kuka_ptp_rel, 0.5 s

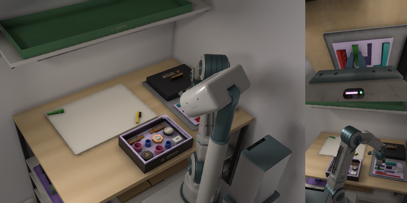R joints 37 19 -1 116 0 44 55, 402 -270 26, 0 -1 -100, 100 -5 0, 12. Torso joints 355. Base. Camera -473 721 1145, 60 -49 -63, -61 -79 4

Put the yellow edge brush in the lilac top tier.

PTP_REL {A1 0.02, A2 -0.55, A3 0.00, A4 -0.27, A5 0.06, A6 0.83, A7 -0.07}
GRIP(22.1)
